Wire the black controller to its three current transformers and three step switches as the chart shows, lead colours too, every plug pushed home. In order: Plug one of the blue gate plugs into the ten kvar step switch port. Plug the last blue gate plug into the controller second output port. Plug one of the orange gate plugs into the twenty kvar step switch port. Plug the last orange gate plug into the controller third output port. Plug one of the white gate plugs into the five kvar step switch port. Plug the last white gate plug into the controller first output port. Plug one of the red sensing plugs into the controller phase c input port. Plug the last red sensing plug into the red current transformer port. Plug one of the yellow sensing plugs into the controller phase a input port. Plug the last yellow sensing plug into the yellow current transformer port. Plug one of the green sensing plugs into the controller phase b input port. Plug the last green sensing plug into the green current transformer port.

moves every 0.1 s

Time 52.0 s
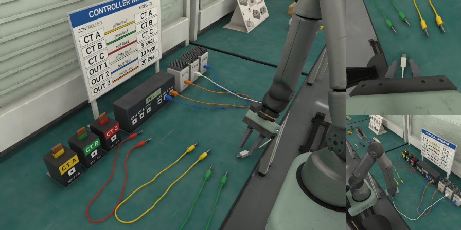C539 R564667409457585468440500580033e592527415

R499513499
R499508500
hold
hold
hold
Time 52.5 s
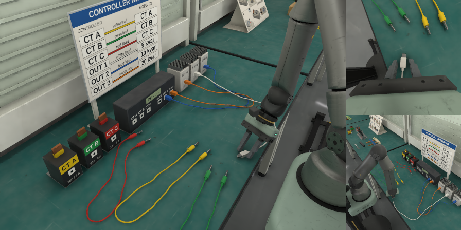C539 R564670409457585468440500580033e592530419

R500500500500501500467
hold
hold
hold
R500498500
R498490501500501500500
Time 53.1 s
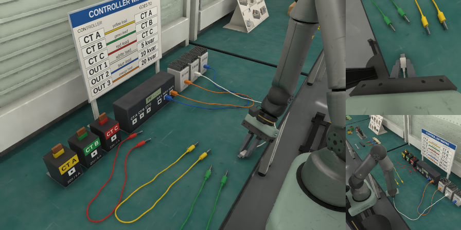C539 R564670409457585468440500580015e593530419

R495481504500503500500
R486473512500508500500
R476470522500515500500
R467472530500521500500
R461477535500524500500
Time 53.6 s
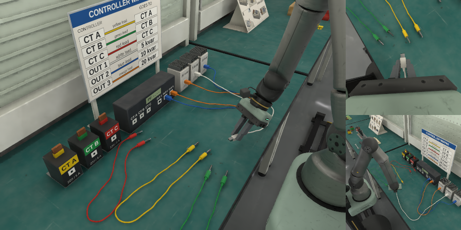C539 R554656418452585478459500591015e591520404

R458482538500526500500
R457487540500527501500
R457492540501528501500
R457497540501528500500
R456501540501527500500
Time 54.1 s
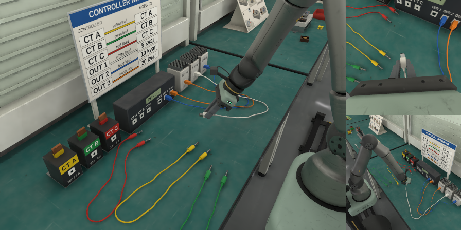C539 R530650440447585505509500600015e584520401

R456506540501527500500
R457511538500525500500
R459515535500522500500
R462516531501517500500
R465516526501512500500
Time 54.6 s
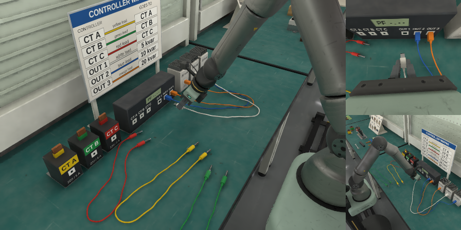C539 R507656460454585526550501587015e569530408

R472512521501507500500
R480508517501504500500
R488504510
R494502505
hold
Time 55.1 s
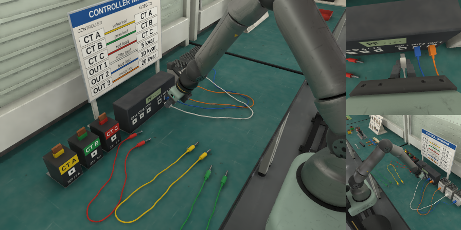C539 R497659467456584531556500583015e563537413

hold
hold
R497501501499500499500
R494501504
R494500506
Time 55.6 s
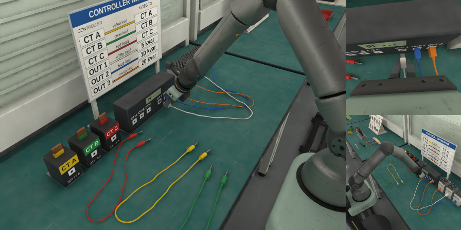C539 R496660468457585530557500582015e567539418

R493500504
R493499504
R494499504
R493499505500500501500
R492499506501499502500
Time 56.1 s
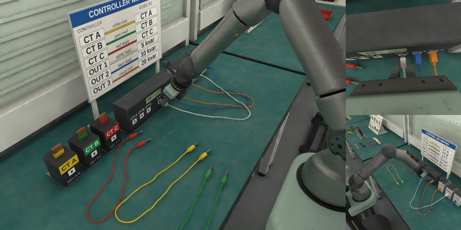C539 R492660470457585530557500582015e571543424

R491499506
R491499506
R492499505
hold
hold
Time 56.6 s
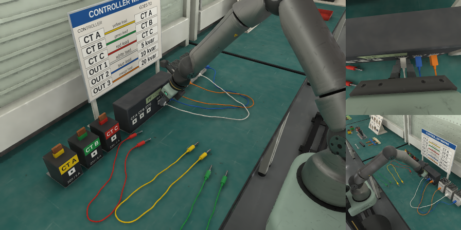C539 R491660471456585530556500583015e571544425

R498499501500500501500
R500499500
R501499499
hold
hold
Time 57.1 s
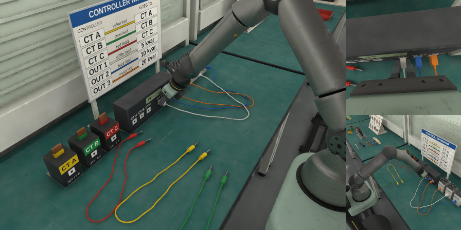C539 R491660471456585530556501583015e571543424

R500499500500500500515
hold
R500500500
hold
hold
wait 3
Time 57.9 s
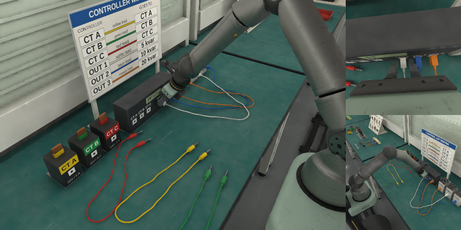C539 R491660471456585530556500583030e571543424

R505491496500500500506
R510482491500501500500
R515474483500505500500
R516473475501508500500
R508480476501511500500
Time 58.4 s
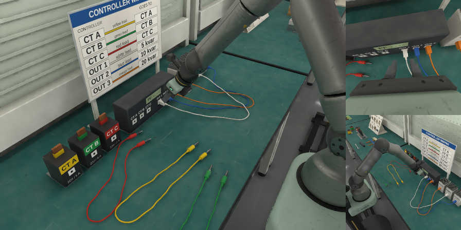C539 R497648463458584534563500577036e571532412

R499490481501512501500
R496495484501512501500
R494492481501512501500
R493493481501515501500e480497463
R488497476502521500500e478501462
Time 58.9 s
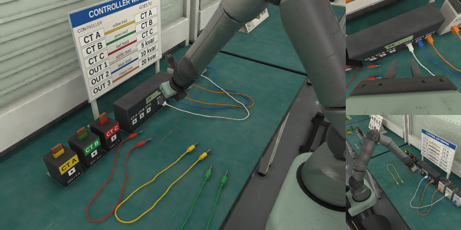C539 R494645453467583545581501558036e555527386

R481498469503527501500e477505464
R478501466503529501500e477509471
R478503468504529500500e476514477
R478506467504529500500e473520481
R478509467503529500500e470524483
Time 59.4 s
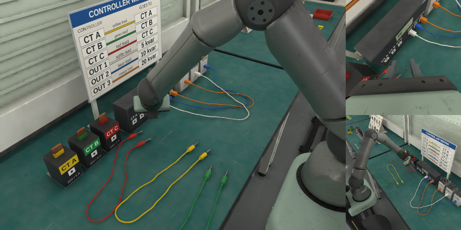C539 R482646434496579561600500507036e542533371

R478511468503529499500
R479514469503528499500
R482518472503525499500
R485520477503521499500
R490522485502516499500
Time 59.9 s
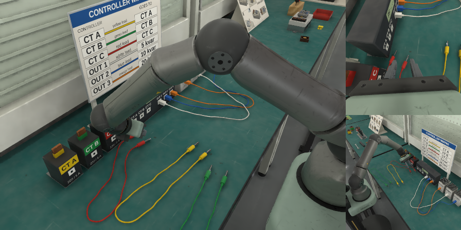C539 R472655419526576560592500460036e525552365

R494520492501510500500
R498513498500505500500
R500506500
hold
hold
hold
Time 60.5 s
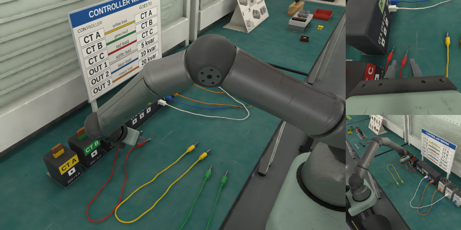C539 R472660418531575558589500454036e521559365

R502504503500501500500
R504508506500503500500e498506508
R505513508500505500500e497509514
R505516508500505500500e496511513
R504516505500503500500
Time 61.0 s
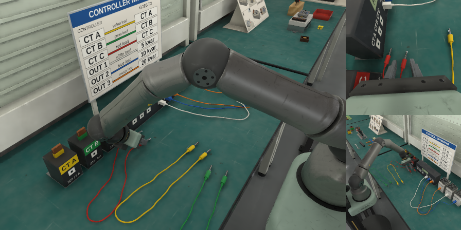C539 R474667422535575556585500448036e520562369

R503513502
R501508501
R500504501
hold
R500500500
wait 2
